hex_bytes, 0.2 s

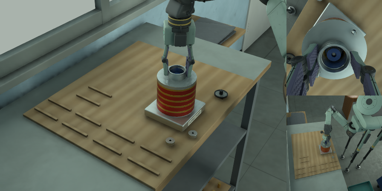R 98 602 964, 0 100 0, -100 0 -3, 53. Base. Camera 780, 0 59 81, 100 1 0

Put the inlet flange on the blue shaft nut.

809802819800800800775800800800
